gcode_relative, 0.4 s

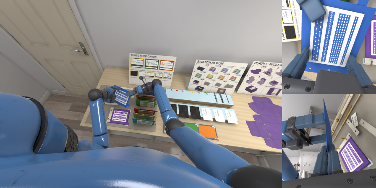R 492 191 198, -32 87 -39, 55 -16 -82, 5. L 482 283 182, 56 -21 -80, -77 22 -60, 87. Base. Head 11 57. Camera 99 14 860, 53 11 -84, 20 -98 0

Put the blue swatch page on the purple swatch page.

T1 G91 G1 X0.0 Y0.0 Z0.0 A0.0 B0.0 C0.0 S22.2
T2 G91 G1 X0.0 Y0.0 Z0.0 A0.0 B0.0 C0.0 S70.0
